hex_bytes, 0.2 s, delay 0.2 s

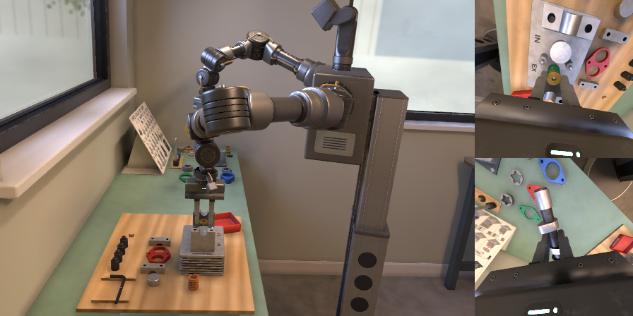R -109 407 1703, 0 100 0, 78 0 -62, 18. L -67 543 1105, 0 100 0, -100 0 -5, 27. Base. Camera 1533, 2 30 95, 100 -6 0

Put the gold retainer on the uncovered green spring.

800800800800800800EDB7FE80180C80C8058019D3800800800
